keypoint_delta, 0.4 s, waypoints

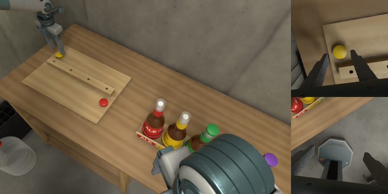R 100 462 41, 0 100 0, 37 0 -93, 128. L -394 790 793, 0 100 0, 87 0 -49, 58. Base. Camera 848, 9 83 55, 99 -10 0

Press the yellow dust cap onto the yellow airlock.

R500500500 L502500499500500500500500500 B500500500
